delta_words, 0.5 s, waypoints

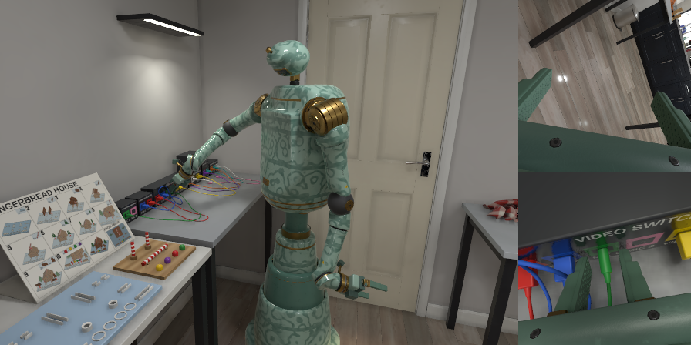R -449 525 1575, -62 77 19, 29 0 96, 32. L 439 746 1052, 95 32 5, 28 -72 -64, 110. Base. Camera 1437, 0 26 97, 100 -1 0

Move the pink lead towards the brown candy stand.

R right 0 L right 0
